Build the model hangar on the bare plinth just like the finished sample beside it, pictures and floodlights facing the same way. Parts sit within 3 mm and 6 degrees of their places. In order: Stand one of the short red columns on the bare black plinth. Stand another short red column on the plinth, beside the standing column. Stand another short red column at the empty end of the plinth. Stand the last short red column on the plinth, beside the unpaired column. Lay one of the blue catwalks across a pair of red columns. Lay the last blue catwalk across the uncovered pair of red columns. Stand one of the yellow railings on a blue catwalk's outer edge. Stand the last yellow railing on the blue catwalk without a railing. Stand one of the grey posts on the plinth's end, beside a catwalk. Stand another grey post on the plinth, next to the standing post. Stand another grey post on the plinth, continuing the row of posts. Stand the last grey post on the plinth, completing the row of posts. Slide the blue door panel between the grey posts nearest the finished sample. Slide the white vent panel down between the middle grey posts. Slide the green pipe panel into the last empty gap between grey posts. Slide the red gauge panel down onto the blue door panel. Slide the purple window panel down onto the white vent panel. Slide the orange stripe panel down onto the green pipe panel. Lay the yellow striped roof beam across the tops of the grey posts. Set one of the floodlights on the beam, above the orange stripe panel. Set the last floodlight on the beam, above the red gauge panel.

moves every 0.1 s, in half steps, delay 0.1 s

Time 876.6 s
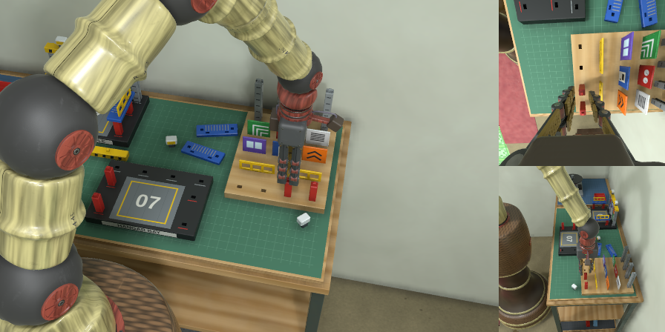C550 R519742453500600500521500598030e472593397

R499546498
R498542497
R498530497
R498514497
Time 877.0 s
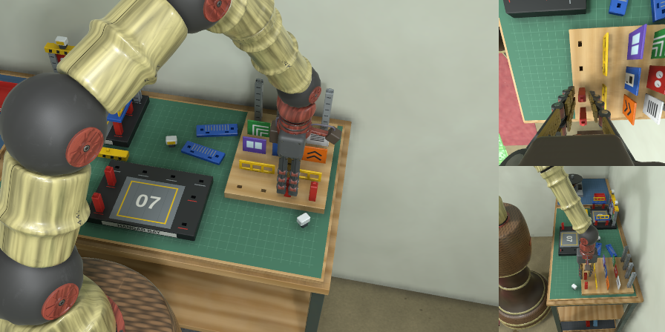C550 R519751453500600499521501598030e474598400

R496504498
hold
R499498498500500500477
R499498498
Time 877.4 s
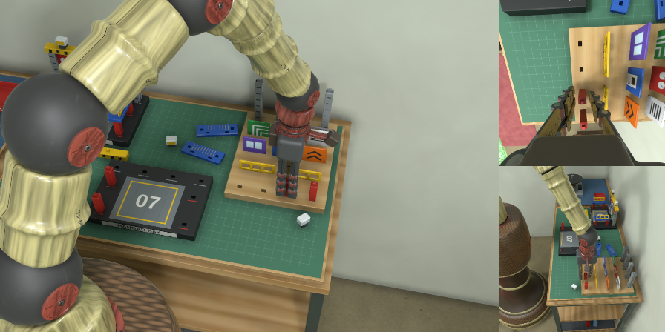C550 R519752453500600500521500598030e475599401

hold
hold
hold
hold
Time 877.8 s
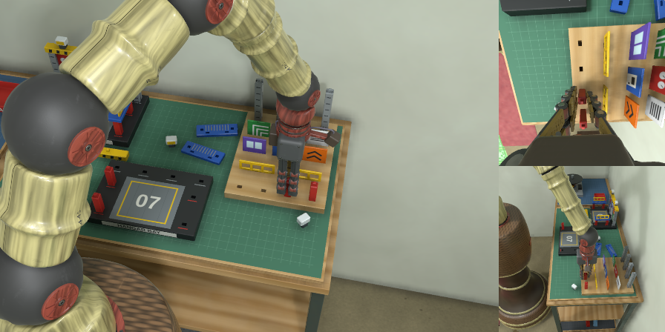C550 R519752453500600499521501598016e475599401

hold
hold
hold
hold
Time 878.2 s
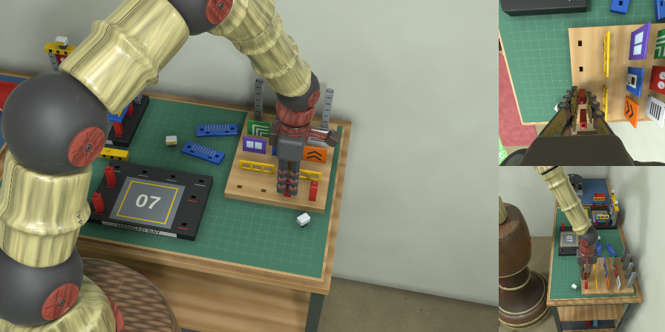C550 R519752453500600499521501598015e475599401

hold
hold
R499482498
R495466496
R473460489
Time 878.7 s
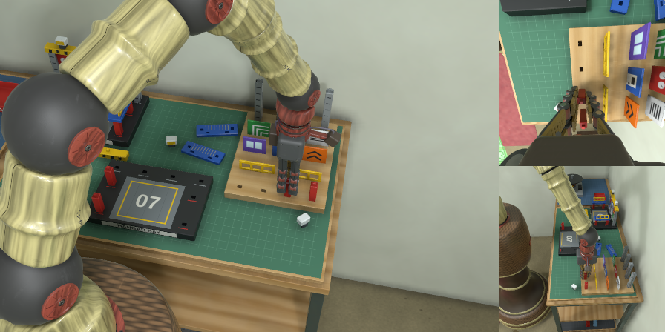C550 R519751453500600499521501598015e475599400

R445468479
R418480470
R402490464
R394498460
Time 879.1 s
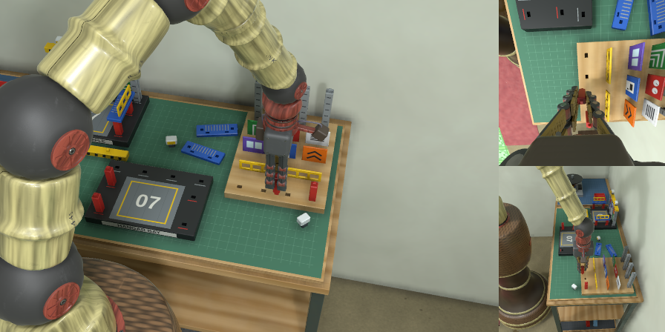C550 R510745450500600500521500598015e468592396

R395498461
R395498461
R395496461
R395496461
